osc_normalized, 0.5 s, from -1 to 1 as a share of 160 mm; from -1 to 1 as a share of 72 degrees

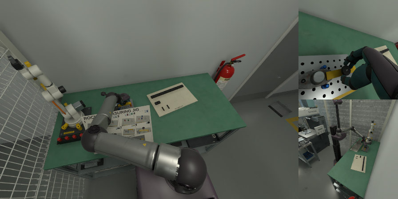R 645 223 91, 1 0 -100, 82 -57 0, 27, tips 16 26 124, 25 68 126, 6 68 125, -10 43 56, -22 42 51. Base. Head -11 53. Camera 16 142 927, 59 -12 -80, -20 -98 0

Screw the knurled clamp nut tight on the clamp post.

[0.001, -0.009, -0.003, -0.001, 0.005, 0.297, 0.28, -0.004, -0.006, -0.001, -0.007, -0.006, 0.003, 0.000, 0.000, 0.000, 0.001, -0.014, 0.036, -0.002, -0.013, 0.041, 0.000, 0.000, 0.000, 0.000, 0.000]
